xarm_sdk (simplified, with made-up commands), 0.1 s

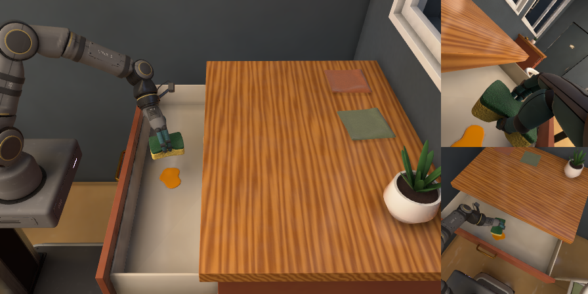R 473 96 153, 20 -20 -96, 24 -94 24, 38, tips 13 12 105, 18 63 106, 4 63 106. Camera 624 -684 916, 0 71 -71, 100 -1 0
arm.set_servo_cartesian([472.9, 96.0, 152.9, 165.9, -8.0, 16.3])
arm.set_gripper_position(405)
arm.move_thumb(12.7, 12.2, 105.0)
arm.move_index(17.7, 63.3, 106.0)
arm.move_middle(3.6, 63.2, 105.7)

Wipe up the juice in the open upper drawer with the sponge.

arm.set_servo_cartesian([467.4, 95.7, 86.5, 165.8, -8.0, 9.9])
arm.set_gripper_position(247)
arm.move_thumb(12.3, 20.3, 104.7)
arm.move_index(17.7, 59.1, 105.5)
arm.move_middle(3.6, 59.5, 104.7)
